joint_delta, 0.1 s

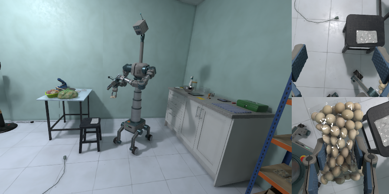R joints -29 27 -4 138 -155 71 -7, 295 -214 109, 46 26 -85, 49 -87 0, 41. L joints 61 12 -77 105 32 -71 -135, 481 -131 258, 50 -46 -73, -68 -73 0, 96. Torso joints 413. Base. Camera 1519 1081 584, -83 -50 -25, -54 84 9

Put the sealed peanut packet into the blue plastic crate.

R498503505498507495498500 L501495499495499498500500 B500507511
